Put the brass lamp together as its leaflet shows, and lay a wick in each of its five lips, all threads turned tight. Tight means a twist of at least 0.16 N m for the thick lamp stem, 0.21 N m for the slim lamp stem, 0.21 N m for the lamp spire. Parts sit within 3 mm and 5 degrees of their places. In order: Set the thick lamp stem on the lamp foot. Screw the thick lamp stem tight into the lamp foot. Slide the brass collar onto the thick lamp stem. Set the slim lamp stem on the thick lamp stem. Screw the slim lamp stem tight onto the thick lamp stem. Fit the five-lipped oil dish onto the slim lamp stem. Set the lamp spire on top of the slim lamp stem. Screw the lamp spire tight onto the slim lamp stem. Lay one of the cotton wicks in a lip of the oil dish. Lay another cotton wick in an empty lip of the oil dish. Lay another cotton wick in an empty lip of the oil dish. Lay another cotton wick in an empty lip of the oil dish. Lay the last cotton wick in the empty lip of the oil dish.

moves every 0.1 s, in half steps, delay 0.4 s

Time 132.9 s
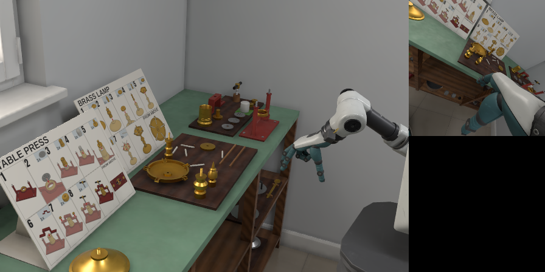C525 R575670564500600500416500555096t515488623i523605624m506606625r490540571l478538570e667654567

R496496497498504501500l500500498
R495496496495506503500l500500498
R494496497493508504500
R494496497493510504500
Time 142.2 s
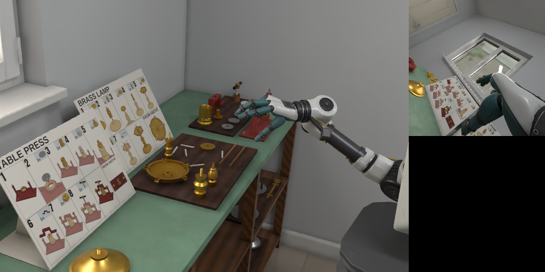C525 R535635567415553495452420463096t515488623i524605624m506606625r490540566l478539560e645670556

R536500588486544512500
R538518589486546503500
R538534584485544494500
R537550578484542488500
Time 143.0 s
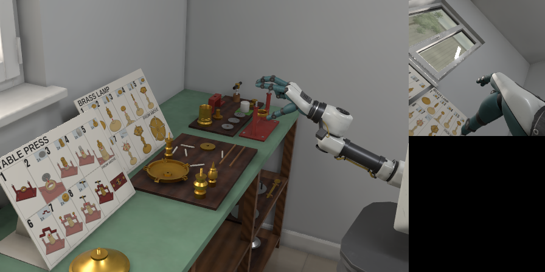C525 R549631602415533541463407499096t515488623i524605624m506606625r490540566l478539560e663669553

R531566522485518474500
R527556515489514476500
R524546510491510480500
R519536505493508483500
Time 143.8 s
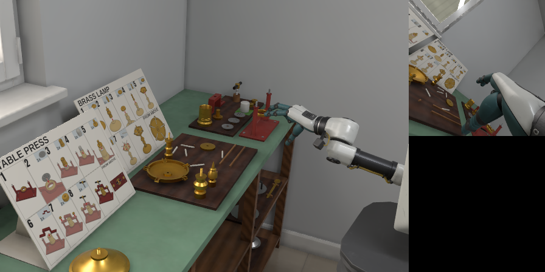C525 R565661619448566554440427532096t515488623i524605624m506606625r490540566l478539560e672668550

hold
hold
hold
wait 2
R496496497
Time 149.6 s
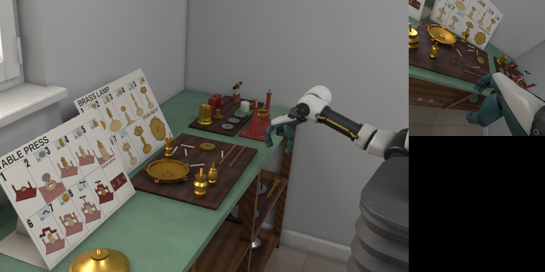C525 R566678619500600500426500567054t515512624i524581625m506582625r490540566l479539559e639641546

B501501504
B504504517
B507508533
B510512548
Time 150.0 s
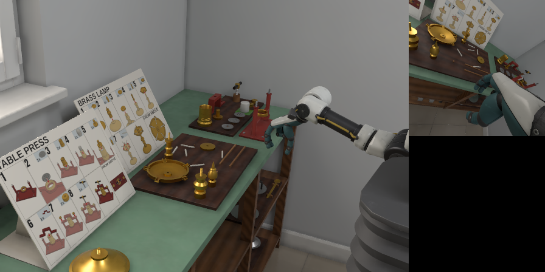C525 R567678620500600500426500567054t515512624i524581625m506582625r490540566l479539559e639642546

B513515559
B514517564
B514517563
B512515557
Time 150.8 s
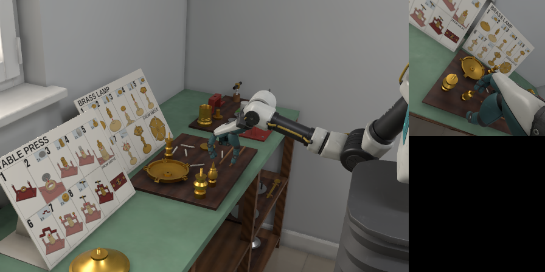C525 R516678594500600500411500546054t515512624i524581625m506582625r490540566l479539559e608642543

hold
hold
hold
R497512495
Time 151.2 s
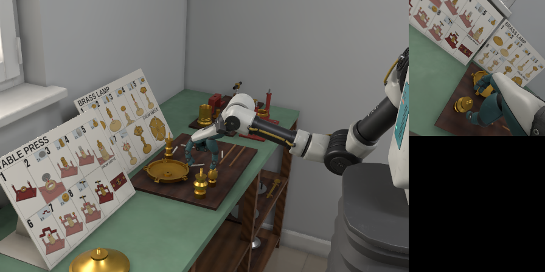C525 R503678585500600500408500539054t515512624i524581625m506582625r490540566l479539559e596642540

R497530495
R497548495
R498556497
R500554496
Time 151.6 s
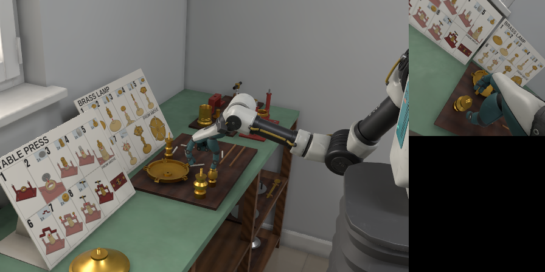C525 R503678585500600500408500539054t515512624i524581625m506582625r490540566l479539559e596642540

R501542497
R501526497
R501514497
R501504497
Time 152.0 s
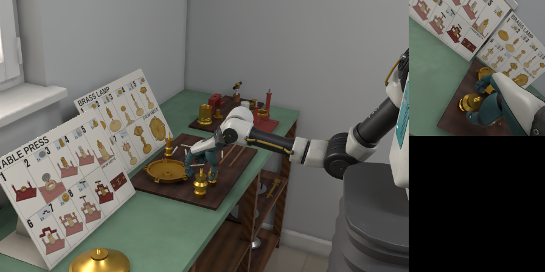C525 R502689584500600499408501539054t515512624i524581625m506582625r490540566l479539559e595643537

hold
hold
hold
Rt500505500i500495500m500496500
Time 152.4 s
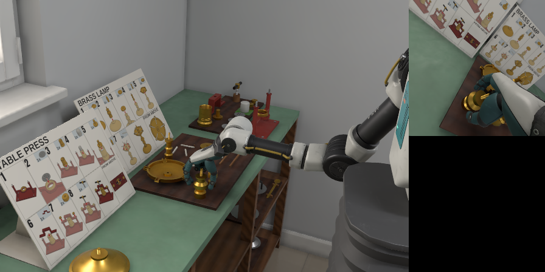C525 R502696584500600500408500539054t515512624i524581625m506582625r490540566l479539559e594643535

hold
Rt500505500i500495500m500495500
Rt500504500i500496500m500496500
Rt500504500i500496500m500496500
Rt500504500i500496500m500496500
Rt500499500i500496500m500496500
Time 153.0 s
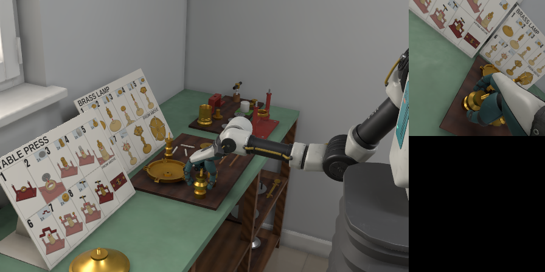C525 R502695584500600500408500539047t515516624i524577625m506578625r490540566l479539559e594643535

Rt500498500i500501501m500499501
Rt501511498i500497500m500496499r500501499l500500499
Rt501523495i499491498m500492497r500500497l500500498
Rt502526493i499489497m500489496l501500497
Rt501524494r500500497
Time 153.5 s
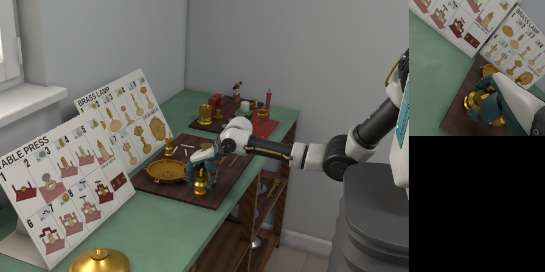C525 R502695584500600500408500539041t515518625i524573625m506574625r490540566l479539559e594643535

Rt502525493i499488497m500487496r500500497l501501497
Rr500500497
Rt502525493i498487497r500500497l500500498
Rt502526493r500501497l500500498
Rm499486496l500500498
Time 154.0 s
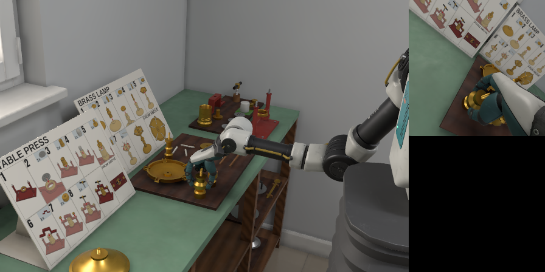C525 R502696584500600500408500539037t515521624i524572625m506573625r490540563l479539557e594643535

R501484497t502527492i498486497r500501497l500501498
R501464497t502528492
R513448490501496502500r500501498l500501499
R536444478501490502500
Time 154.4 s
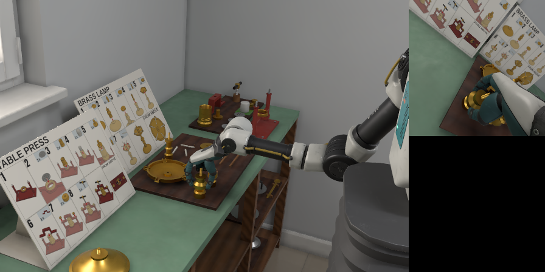C525 R502696584500600500408500539037t515521624i524572625m506573625r490540560l479540554e594643535

R563454460500482500500
R581470448500476500500r499502499l500501499
R591482442500472500500
R593484441500470500500
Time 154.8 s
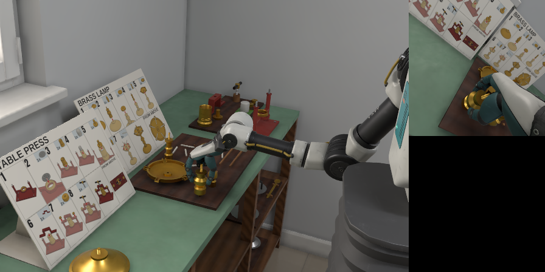C525 R503690584500600500408500538036t515521624i524572625m505573625r490541557l478541552e596644536

R578484451500468500500
R558484465499466498500
R529482486499464498500
R501482506499462498500
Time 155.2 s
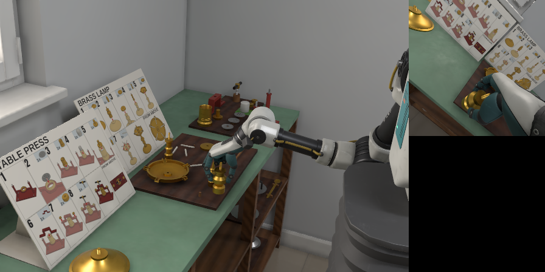C525 R519685574500600500403500523036t515521624i524572625m505573625r490543556l478542551e617645540

R475482525500462500500
R455482539500462500500
R444482548500464500500
R439482550498468501500
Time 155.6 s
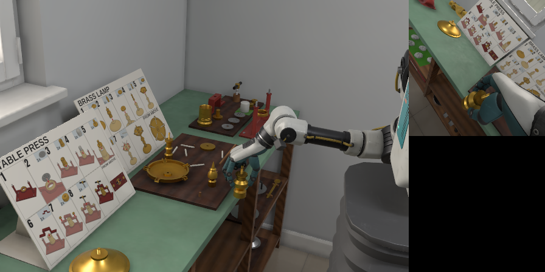C525 R532682567500600501400500498036t515521624i524572625m505573625r490543556l478542551e634637550

R442484544500472500500
R452486536500478500500
R469488522501486502500
hold
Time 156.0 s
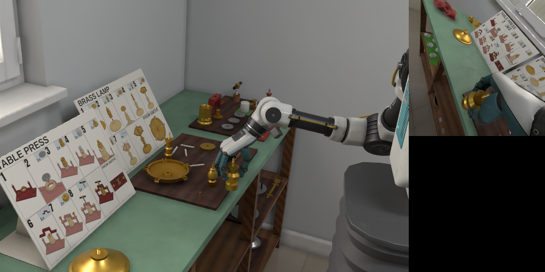C525 R524680575500600501404501470036t515521624i524572625m505573625r490543556l478542551e621634556

R502490499
R503492498
hold
B500500503
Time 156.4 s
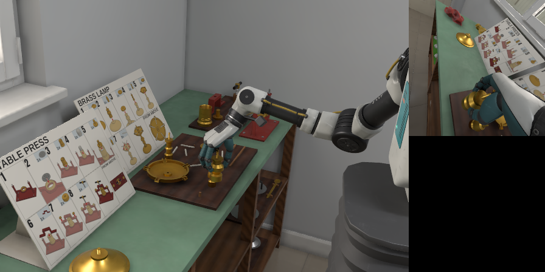C525 R514678583500600500410500456036t515521624i524572625m505573625r490543556l478542551e603632556

B501499511
B503498523
B505497536
B506497546
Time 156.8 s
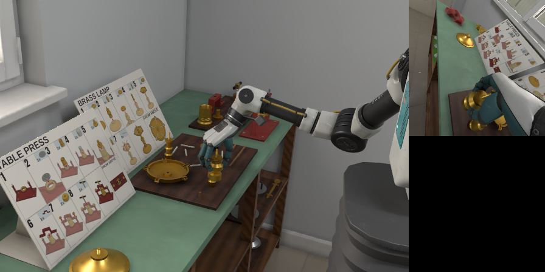C525 R514678583500600500411500455036t515521624i524572625m505573625r490543556l478542551e603632556

B508497556
B509496563
R500492496 B509495570
B509495572
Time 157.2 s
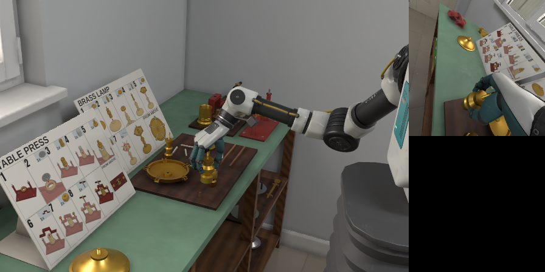C525 R507678579499600500413500451036t515521624i524572625m505573625r490543556l478542551e595632556

B510496576
B511496576
B510495573
B509495569
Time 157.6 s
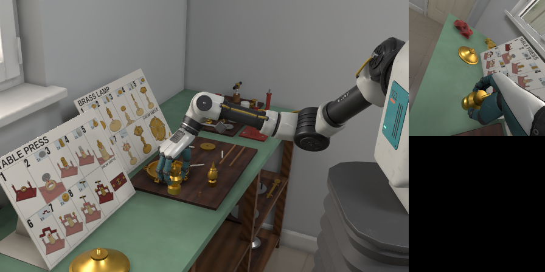C525 R480678558500600500425500434036t515521624i524572625m505573625r490543556l478542551e573632554

R503492501500500500500 B508496563
R504492500 B508497554
B506497545
B504498535
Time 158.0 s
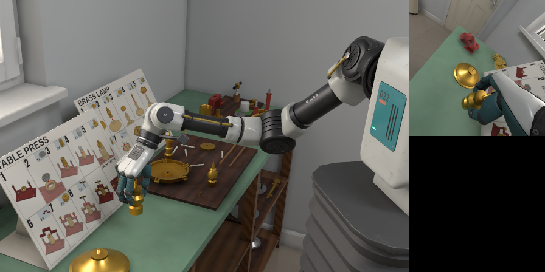C525 R457678529500600500442500418036t515521624i524572625m505573625r490543556l478542551e548632546

B503498523
B502499510
hold
hold
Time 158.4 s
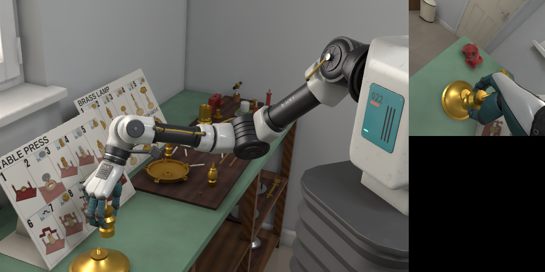C525 R443678504500600500457500410036t515521624i524572625m505573625r490543556l478542551e531632536

hold
hold
Rt501528492m501486495
hold
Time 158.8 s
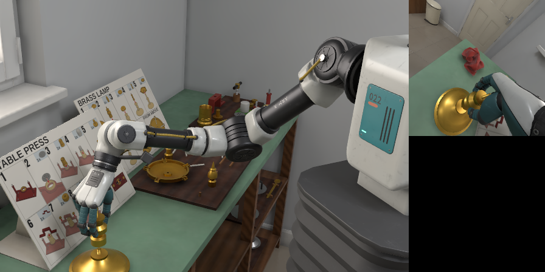C525 R441678497500600500461500408036t515521624i524572625m505573625r490543556l478542551e527632533

hold
R503502501
R504512503
R503512501501500502500
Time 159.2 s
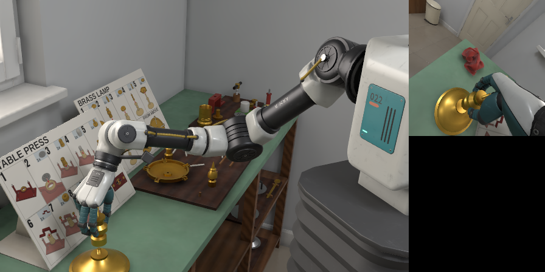C525 R441678497500600500461500408036t515521624i524572625m506573625r490543556l478542551e527632533

R502504499
hold
R504494500
hold
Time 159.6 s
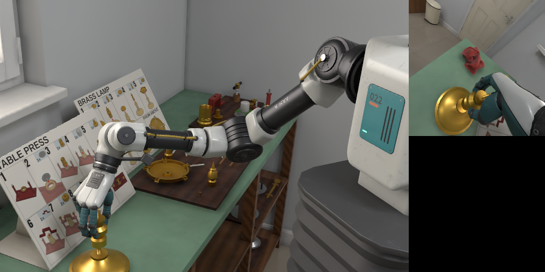C525 R441680498500600500461500408036t514521624i524572625m507573625r490543556l478542551e527633533

hold
hold
Rt503528492
hold
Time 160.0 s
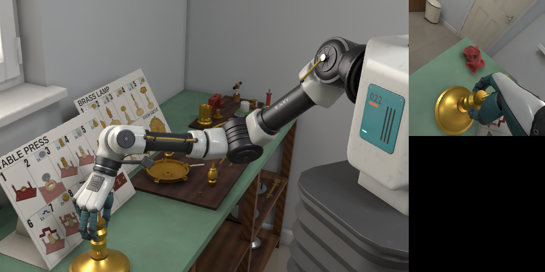C525 R441681498499600500461500408036t514521624i524572625m507573625r490543556l478542551e527633532

R503492496
hold
R503492498
hold
hold
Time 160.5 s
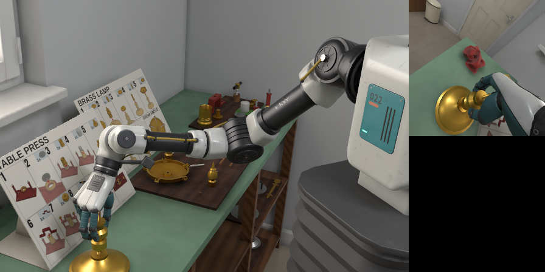C525 R441682498499600500461500408036t514521624i524572625m507573625r490543556l478542551e527633533

hold
R503494501t504528492
R503498501
R502500499
R503502498
R503504498
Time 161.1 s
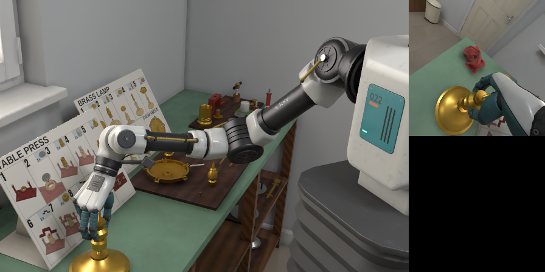C525 R441681497499600500461500408036t514521624i524572625m507573625r490543556l478542551e527633532

R504506500
R502504499
R502504499
R502504499
